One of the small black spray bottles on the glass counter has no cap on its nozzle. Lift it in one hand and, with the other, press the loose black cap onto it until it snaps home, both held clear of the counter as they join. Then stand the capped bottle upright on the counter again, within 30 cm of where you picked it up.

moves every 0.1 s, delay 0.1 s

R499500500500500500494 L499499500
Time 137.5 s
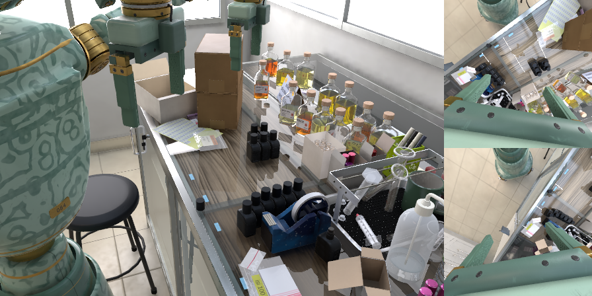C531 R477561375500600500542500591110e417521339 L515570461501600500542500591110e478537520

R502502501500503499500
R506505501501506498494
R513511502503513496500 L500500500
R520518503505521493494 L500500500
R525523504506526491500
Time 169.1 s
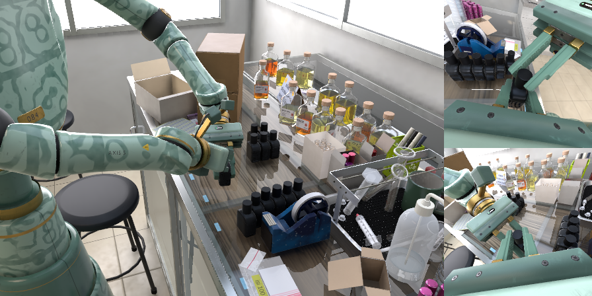C531 R503619436545549575585502448020e417567367 L503629430513551415401500485026e455566526

R499514499
R499513499
R499512499
R499510499
R499506498
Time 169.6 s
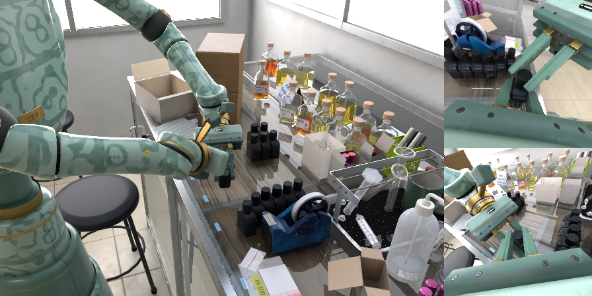C531 R503620436545549575585502448020e416567369 L503630430513552415401499484026e455566526

R499501498
R499498499
R499496500
hold
R499500500
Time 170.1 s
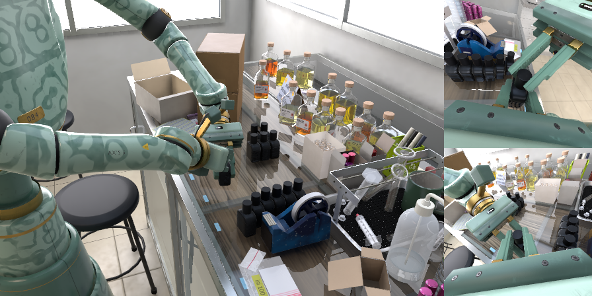C531 R503618436545550574585501447019e417566367 L503628430513550414401500485026e455566526

hold
hold
R499501500500500501521
hold
hold
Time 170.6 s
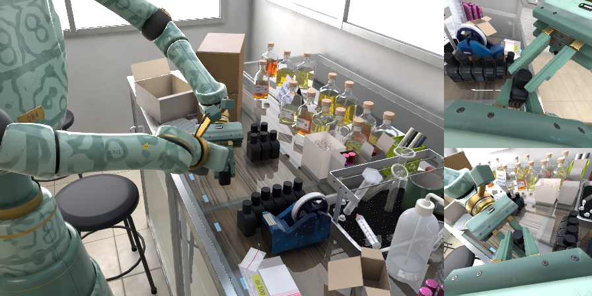C531 R503618436545550574585502448037e417566367 L504627430513550414401500485026e455566527

hold
R499497498
R497493494
R493487487500500499500 L500501500
R488479478 L501502500
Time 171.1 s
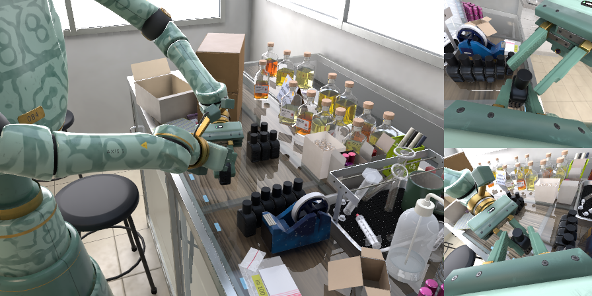C531 R502616433545550574585502447040e416566362 L504628430513550414401500485026e455566527

R485475474 L504506499500498500500
R485476476 L511513499500496500500
R488482483 L515521499500495500500
R493489490 L514526500500495499500
R497495496 L509525500500496499500
